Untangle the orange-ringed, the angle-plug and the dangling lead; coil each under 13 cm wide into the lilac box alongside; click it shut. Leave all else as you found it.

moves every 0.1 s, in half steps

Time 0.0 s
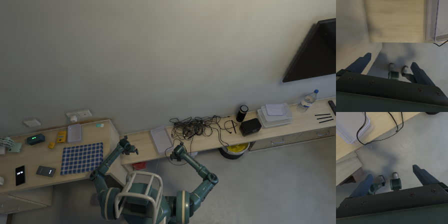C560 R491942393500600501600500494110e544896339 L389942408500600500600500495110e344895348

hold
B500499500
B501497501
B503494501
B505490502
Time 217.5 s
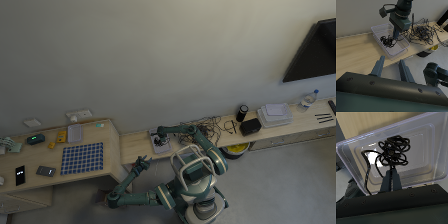C560 R453985453500600500476500597005e520902436 L425956404536557574590501456040e384880307

R500502500e504510507 L500502500e502500500
R500502500e503508505 Le502500500
hold
hold
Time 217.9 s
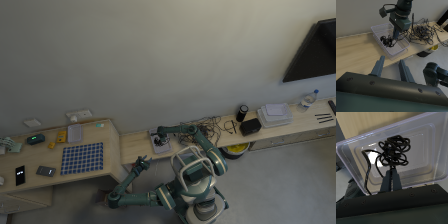C560 R453985453500600500476500597005e521903437 L425956404536557574590501456040e385880307

hold
hold
hold
R496504499500498500500
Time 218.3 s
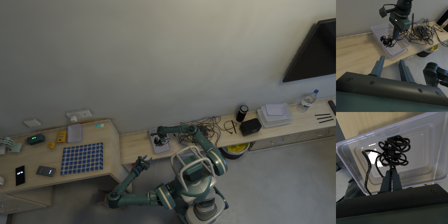C560 R453985453500600500476500597005e521903437 L425956404536557574590501456040e385880307

R481512495500480500500
R465524493500464500500
R467532492500462500500
R479534495500470502500
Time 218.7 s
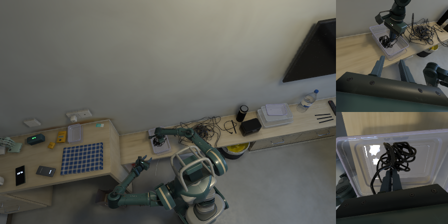C560 R447990452500600500456500590005e515908432 L425956404536557574590501456040e385880307

R490534498500474502500
R492534498500478500500
R496524499502486500500
R498514500
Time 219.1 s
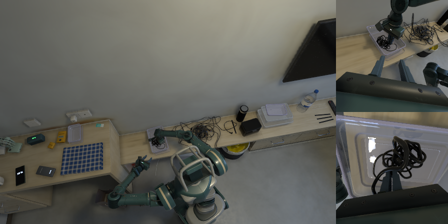C560 R446994452500600500444500583005e512912428 L425956404536557574590501456040e385880307

hold
hold
R514504503
R526504504
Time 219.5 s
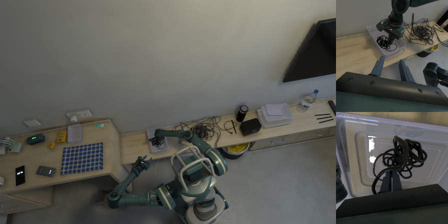C560 R447995452500600500444499583005e513912429 L425956404536557574590501456040e385880307

R535504508
R535502507
R534502506e529488524
R532502504e526488521
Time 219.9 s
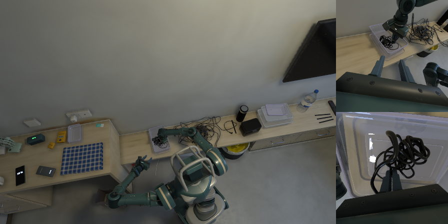C560 R454995453499600501444499583005e520910435 L425956404536557574590501456040e385880307

R520500503
hold
hold
hold
R498494500
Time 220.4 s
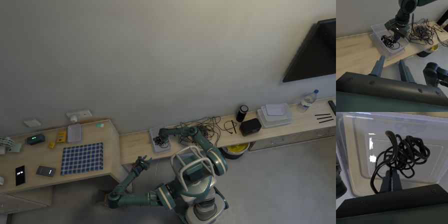C560 R456995454500600500444499583005e522909436 L425956404536557574590501456040e384880307

R486458497
R474418496
R466394494
R467392492e485438501
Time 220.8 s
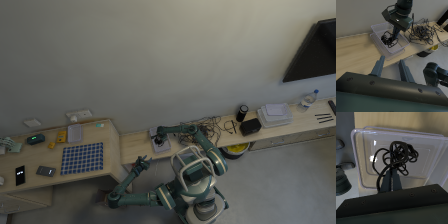C560 R452984453500600501444499583005e521902437 L425956404536557574590501456040e384880307

R475390494498506500500
R484388496498512500500
R493388496500516500500
R497388497500518500500e508436502
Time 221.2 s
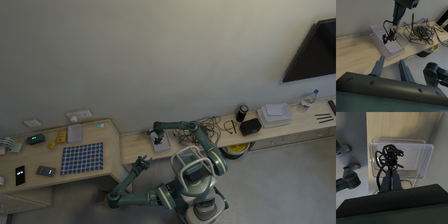C560 R448958451500600500450500587005e520889438 L425956404536557574590501456040e384880307

R500390498500520500500e506438499
R500390498500520498500e506440493
R501396496498522500500e504448493
R501404496496530501500e502454492
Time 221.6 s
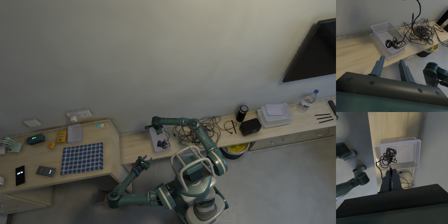C560 R448935451499600500464500593005e522877437 L425956404536557574590501456040e385880307

R505430495489554502500e509470498
R506450493483576504500e516480504
R504466493478588507500e526490510
R503468495476592506500e534492512
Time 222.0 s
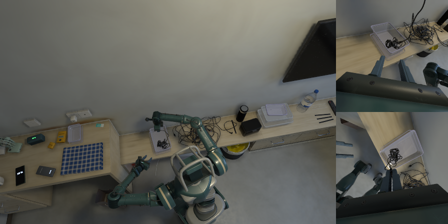C560 R449923449494599490511510599005e525872438 L425956404536557574590501456040e385880307

R504472493476592506500e537490515
R503470495478592507500e548488516
R503470495478592507500e548486516
R503470497476592506500e551484512 L502500500500500500540
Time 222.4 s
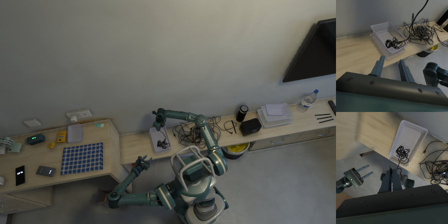C560 R449916448479596483568527569005e534869441 L425956404536557574590501456040e385880307

R502472499476592506500e549482510 L504494507505504495540
R504472499476590506500e552478506 L509488513511508490540
R507470498471588508500e550478506 L512484517515510489540
R507470496464582506500e546486505 L514484518515510489540
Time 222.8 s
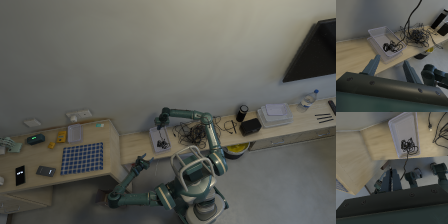C560 R450910448463591484592539508005e544865442 L427954407542551575587499451068e384882308

R507472489445568505500e539508509 L512484517515510489540
R508470485426556507500 L512484517515510489533
R510468486419550511500 L512484517515510489500e498528501
R509466488417548511500 L512484517515510489500
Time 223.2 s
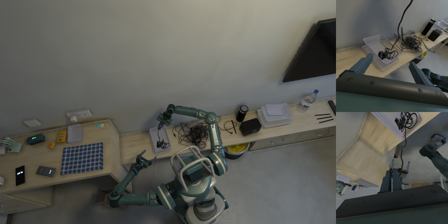C560 R452904445447577464581533452005e553869445 L430951410551539576583498445104e384887309

R507466487417548511500e551568519 L513484515515510489500
R507464489419548511500e558590516 L513484515515510489500
R508464492419548511500e559600510 L513484515515510489500
R510464494419548511500 L513484515515510489500
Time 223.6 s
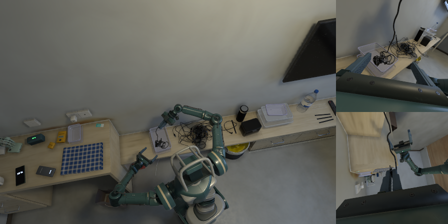C560 R454897443427545449556498417005e564885448 L433947414560527576579498439110e384891312

R509464498419546513500e563580493 L513482515515510489500e500514510
R510462500419548513500 L511482515515510489500e501510523
R510466502419548511500 L511484515515510489500e502510527
R510468502423544510500 L511486515514510491500e502514525
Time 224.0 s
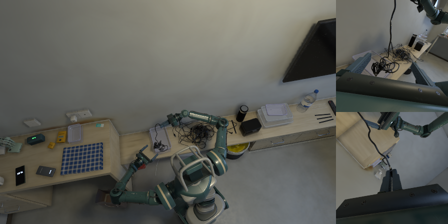C560 R456890443408510462529452417005e578898446 L435944417567514573574499433110e384894316

R507480504451528507500 L508490510510506494500
R503492503483510504500
R500498502498502501500
R498500500
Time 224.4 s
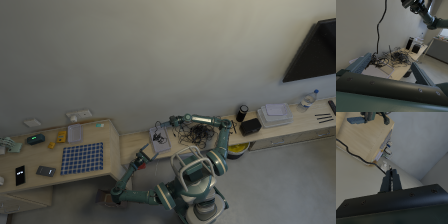C560 R457887444404500472521435427005e582899444 L436943418569509572572500431110e384895318

hold
hold
hold
hold
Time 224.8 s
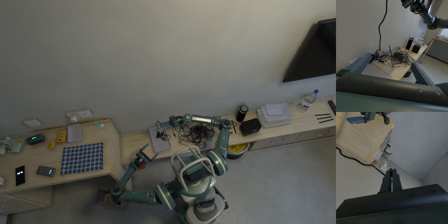C560 R457887444404500473521435427005e582899444 L436943418569509572572500431110e384895318

L500498498
hold
hold
hold
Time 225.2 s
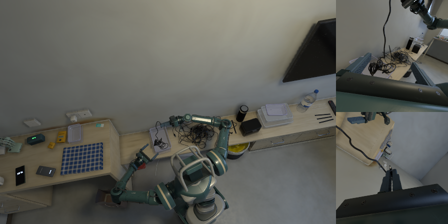C560 R457887444404500472521435427005e582899444 L436942418569509572572500431110e384895318

hold
hold
hold
hold
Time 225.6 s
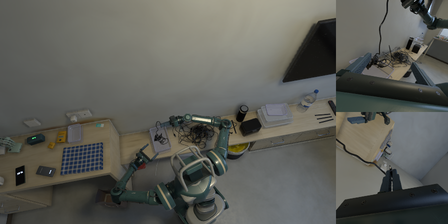C560 R457887444404500472521435427005e582899444 L436942418569509572572500431110e384895318

hold
hold
hold
hold
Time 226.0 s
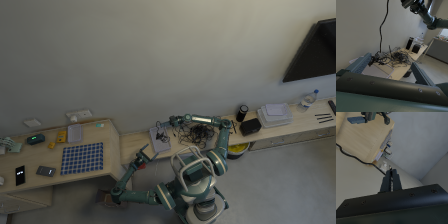C560 R457887444404500473521435427005e582899444 L436942418569509572572500431110e384895318

hold
hold
hold
hold
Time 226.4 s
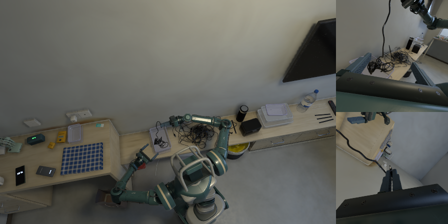C560 R457887444404500472521435427005e582899444 L436942418569509572572500431110e384895318

hold
hold
hold
hold
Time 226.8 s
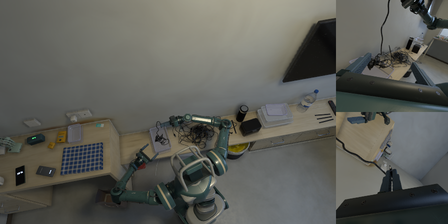C560 R457887444404500473521435427005e582899444 L436942418569509572572500431110e384895318

hold
hold
hold
hold
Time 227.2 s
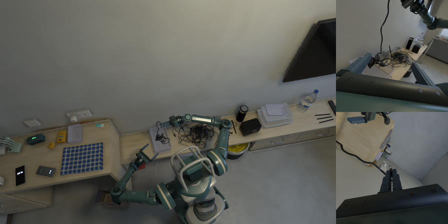C560 R457887444404500473521435427005e582899444 L436942418569509572572500431110e384895318

hold
hold
hold
hold
